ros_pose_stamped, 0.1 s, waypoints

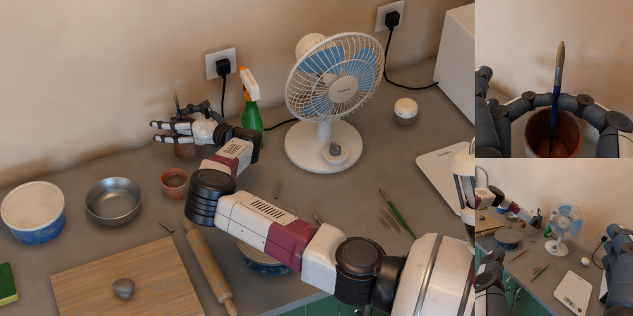R 352 -64 411, 25 96 -7, 90 -21 37, 126, tips 0 -75 145, 23 74 147, 0 74 147, -23 74 147. L 495 840 129, 29 95 -10, 96 -29 0, 2, tips 0 14 128, 23 -82 143, 0 -7 131, -23 -82 143. Camera -763 87 1469, 63 29 -72, 39 -92 -3
right_pose: {position: {x: 0.3517, y: -0.0644, z: 0.4113}, orientation: {x: -0.484, y: -0.549, z: -0.609, w: 0.305}}
right_gripper: {position: 0.1261}
right_thumb: {thumb_x: 0.0000, thumb_y: -0.0753, thumb_z: 0.1451}
right_index: {index_x: 0.0230, index_y: 0.0736, index_z: 0.1467}
right_middle: {middle_x: 0.0000, middle_y: 0.0736, middle_z: 0.1467}
right_ring: {ring_x: -0.0230, ring_y: 0.0736, ring_z: 0.1467}
left_pose: {position: {x: 0.4949, y: 0.8400, z: 0.1293}, orientation: {x: -0.595, y: -0.445, z: -0.538, w: 0.398}}
left_gripper: {position: 0.0024}
left_thumb: {thumb_x: 0.0000, thumb_y: 0.0135, thumb_z: 0.1285}
left_index: {index_x: 0.0230, index_y: -0.0818, index_z: 0.1430}
left_middle: {middle_x: 0.0000, middle_y: -0.0066, middle_z: 0.1311}
left_ring: {ring_x: -0.0230, ring_y: -0.0818, ring_z: 0.1430}

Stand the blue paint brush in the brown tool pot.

right_pose: {position: {x: 0.3516, y: -0.0644, z: 0.4112}, orientation: {x: -0.484, y: -0.549, z: -0.609, w: 0.306}}
left_pose: {position: {x: 0.4945, y: 0.8399, z: 0.1294}, orientation: {x: -0.596, y: -0.445, z: -0.537, w: 0.398}}
left_gripper: {position: 0.0000}
left_thumb: {thumb_x: 0.0000, thumb_y: 0.0130, thumb_z: 0.1280}
left_index: {index_x: 0.0230, index_y: -0.0817, index_z: 0.1431}
left_middle: {middle_x: 0.0000, middle_y: -0.0051, middle_z: 0.1306}
left_ring: {ring_x: -0.0230, ring_y: -0.0817, ring_z: 0.1431}
